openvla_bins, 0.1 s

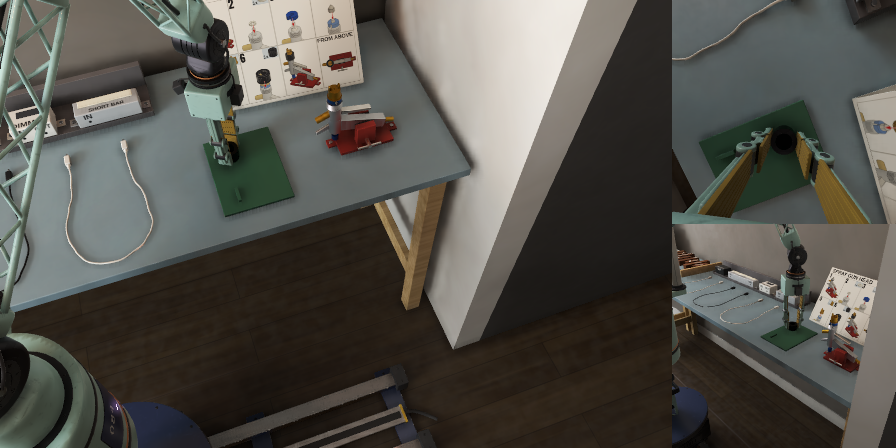R -261 -185 1512, 1 54 84, 18 -83 53, 45. Base. Camera 1210, -1 -54 -84

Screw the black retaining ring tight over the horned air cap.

128 126 125 128 128 128 53 128 128 128
